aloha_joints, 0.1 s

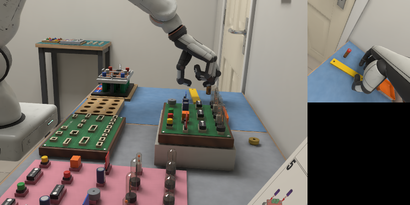R joints -24 18 102 -32 31 30, 671 247 47, 0 1 -100, 100 9 0, 22, tips 24 37 154, 24 97 157, 9 62 106, -14 57 93, -30 55 85. Torso joints 366. Base. Camera 610 -862 338, -8 95 -31, 100 9 4
[-0.413, 0.319, 1.773, -0.554, 0.537, 0.515, 0.16, 0.024, 0.037, 0.154, 0.024, 0.097, 0.157, 0.009, 0.062, 0.106, -0.014, 0.057, 0.093, -0.030, 0.055, 0.085, 0.366, 0.000, 0.000, 0.000]

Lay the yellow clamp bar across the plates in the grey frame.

[-0.420, 0.337, 1.793, -0.623, 0.501, 0.604, 0.16, 0.024, 0.036, 0.155, 0.024, 0.097, 0.157, 0.009, 0.062, 0.105, -0.015, 0.057, 0.093, -0.030, 0.055, 0.084, 0.366, 0.000, 0.000, 0.000]
